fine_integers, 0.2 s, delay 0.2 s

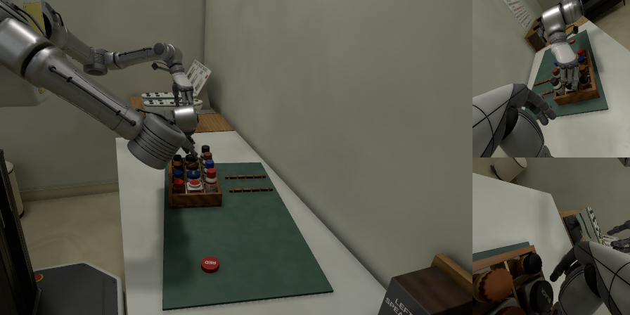R 564 74 95, 42 10 -90, -26 96 -1, 34, tips 13 16 134, 16 85 135, 7 47 80, -11 43 71. L 573 310 211, 0 0 -100, -34 94 0, 60, tips 12 -13 134, 26 -89 136, 7 -89 135, -11 -44 71. Base. Camera 310 -1050 636, 33 84 -43, 94 -34 7
56380,7404,9516,-3613,26678,621,3399,1291,1602,13397,1586,8511,13531,695,4732,7995,-1067,4340,7138,57332,30977,21111,5417,-30916,-22,5973,1244,-1295,13371,2556,-8913,13556,688,-8864,13506,-1114,-4392,7146,0,0,0

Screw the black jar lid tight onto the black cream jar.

56577,7228,9753,-7951,26002,1833,3381,1284,1606,13347,1586,8520,13532,696,4695,7949,-1065,4339,7146,57317,31023,21097,5414,-30916,-15,5980,1275,-1287,13370,2552,-8939,13529,664,-8894,13480,-1112,-4392,7156,-1,-7,-2
